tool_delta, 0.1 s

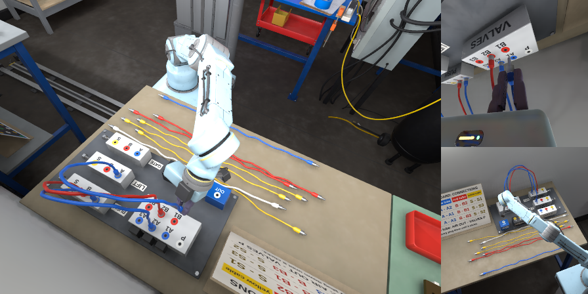R -36 532 181, -29 87 -39, 75 -4 -66, 12. Camera 665, 8 82 56, 100 -9 0

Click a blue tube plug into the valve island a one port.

R478500524501490495495
